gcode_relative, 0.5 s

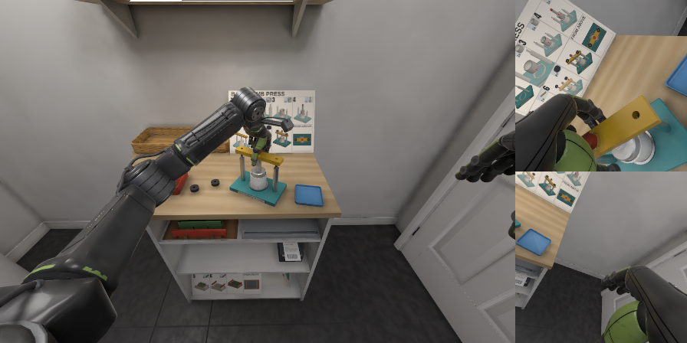R 390 -233 303, 0 0 -100, 100 0 0, 96, tips 15 -12 123, 21 106 124, 4 106 125, -13 107 122, -28 104 102. L 624 188 146, -9 15 -99, -99 12 10, 54, tips 15 -12 124, 24 -81 125, 6 -81 125, -10 -41 66, -21 -39 59. Camera 106 26 495, 76 24 -60, 30 -95 0

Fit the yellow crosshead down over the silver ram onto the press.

T1 G91 G1 X-0.1 Y0.0 Z0.0
T2 G91 G1 X2.1 Y0.8 Z12.5 A-5.7 B-3.0 C-3.1 S53.9
